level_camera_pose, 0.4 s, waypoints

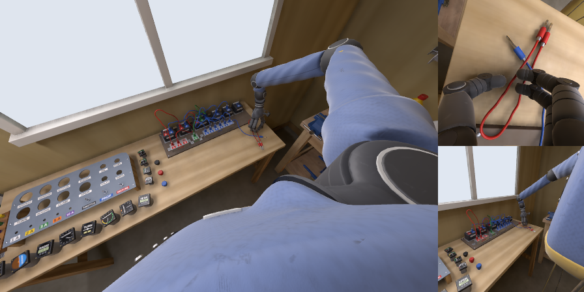R 284 856 695, 6 90 -43, -75 -24 -61, 17, tips 0 -20 159, 15 19 160, -15 19 160. Base. Head -24 57. Camera 870, 0 84 55, 100 0 0
R571714424506590457425476439017t500500500i500500500m500500500 B500500500 E500500

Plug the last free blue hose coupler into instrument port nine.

R571715424506590457425476439017i500501500m500499499 E501500
